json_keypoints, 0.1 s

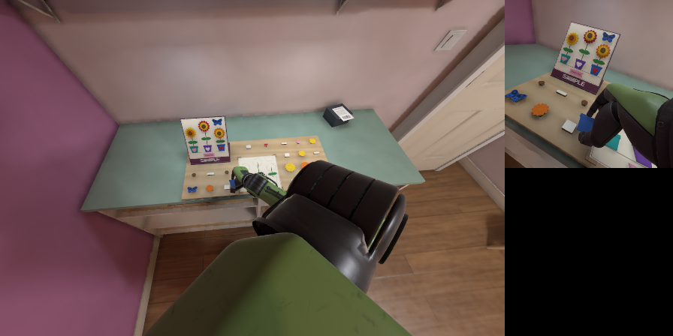R 415 -256 54, 26 25 -93, 82 -57 8, 20, tips 15 22 124, 15 70 125, 7 44 67, -10 41 60. Base. Head -46 57. Camera 98 -50 756, 37 -39 -84, -72 -69 0
{"arm": {"points": [383.7, -285.2, 165.6, 399.1, -244.4, 52.0, 431.6, -266.9, 55.3], "thumb": [15.0, 22.2, 124.3], "index": [15.2, 70.0, 125.5], "middle": [6.8, 43.7, 67.0], "ring": [-9.9, 41.2, 59.7]}, "base": [0.0, 0.0, 0.000], "head": [-0.807, 1.003]}

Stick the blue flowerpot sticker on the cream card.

{"arm": {"points": [360.3, -315.7, 169.3, 379.3, -285.3, 54.1, 399.7, -298.9, 56.5], "thumb": [15.1, 26.3, 123.8], "index": [15.2, 66.6, 125.1], "middle": [6.8, 43.7, 67.2], "ring": [-9.9, 41.2, 59.8]}}
